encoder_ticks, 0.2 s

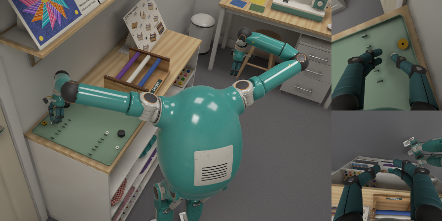R joints 103 107 -63 127 -65 94 77, 349 -339 218, 0 0 -100, -87 50 0, 28, tips 0 -23 145, 12 22 147, -12 22 147. L joints 110 105 -119 89 -90 79 32, 341 647 48, -28 30 -91, 88 47 -11, 20, tips 0 19 147, 12 -18 148, -12 -18 148. Torso joints 430. Base. Camera -1007 555 1403, 67 -26 -70, -28 -96 8
3225,3269,1326,3497,1304,3123,2921,28,0,-23,145,12,22,147,-12,22,147,3304,3242,698,3065,1027,2944,2410,20,0,19,147,12,-18,148,-12,-18,148,430,0,0,2048

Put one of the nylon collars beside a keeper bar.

3225,3269,1326,3497,1303,3123,2922,28,0,-23,145,12,22,146,-12,22,147,3304,3242,697,3065,1027,2944,2411,104,0,69,147,12,-65,148,-12,-64,149,430,0,0,2048
